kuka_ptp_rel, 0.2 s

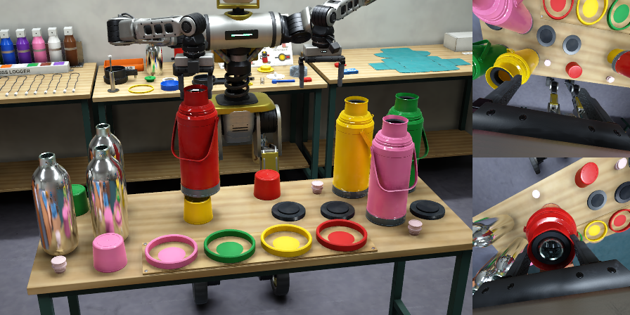R joints 106 42 -91 93 -78 99 -118, 468 -197 411, 1 0 -100, 18 98 0, 71. L joints 134 41 -126 102 -60 80 -136, 431 199 411, 0 0 -100, -8 -100 0, 110. Torso joints 470. Base. Camera 2176 -327 973, -90 13 -41, 15 99 -1

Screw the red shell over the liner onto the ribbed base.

R: PTP_REL {A1 -0.93, A2 -0.50, A3 0.72, A4 -2.22, A5 -1.14, A6 0.71, A7 -20.09}
R: GRIP(62.4)
L: PTP_REL {A1 0.03, A2 0.00, A3 0.02, A4 -0.03, A5 0.03, A6 0.05, A7 -0.02}
